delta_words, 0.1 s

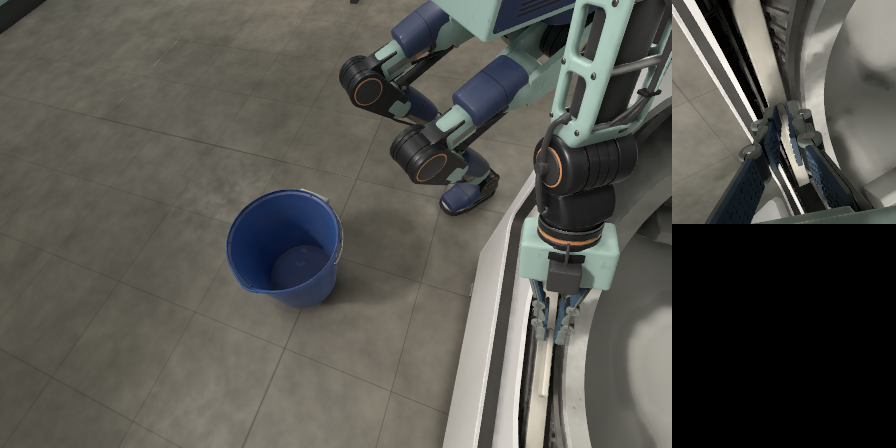R 267 543 111, 15 89 -43, 89 -31 -34, 10. Camera 950, -9 86 50, 99 11 0

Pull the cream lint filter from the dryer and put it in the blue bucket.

R left 4 up 13 away 3 tipaway 0 close 10
